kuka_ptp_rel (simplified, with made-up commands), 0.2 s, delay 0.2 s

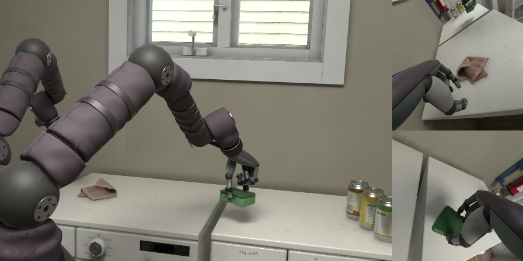R joints -26 51 -3 85 -58 25 58, 738 46 94, 0 0 -100, 98 18 0, 27, tips 15 10 140, 15 68 142, 7 35 78, -9 33 69, -22 32 61. L joints 22 28 -45 80 51 70 -111, 409 620 94, 0 0 -100, -87 50 0, 15, tips 15 -20 139, 15 -64 140, 7 -35 80, -9 -32 70, -22 -32 63. Torso joints 517. Camera -119 -981 467, 56 82 -14, 83 -56 4

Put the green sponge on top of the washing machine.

R: PTP_REL {A1 -0.94, A2 1.96, A3 -2.93, A4 0.29, A5 -0.93, A6 -3.04, A7 2.29}
R: GRIP(11.5)
L: GRIP(14.7)
